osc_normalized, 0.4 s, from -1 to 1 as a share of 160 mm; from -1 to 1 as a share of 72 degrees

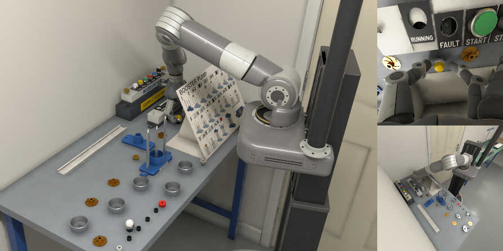R 446 -376 896, -11 1 -99, -48 -88 5, 38, tips 0 -32 176, 30 125 157, 0 29 178, -30 125 157. Base. Camera 139 1292 1903, 13 -84 -53, -98 -19 6

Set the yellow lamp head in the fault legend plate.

[0.000, 0.000, 0.000, 0.000, 0.000, 0.000, 0.69, 0.000, 0.054, -0.001, 0.000, 0.000, 0.000, 0.000, -0.056, 0.003, 0.000, 0.000, 0.000, 0.000, 0.000, 0.000]
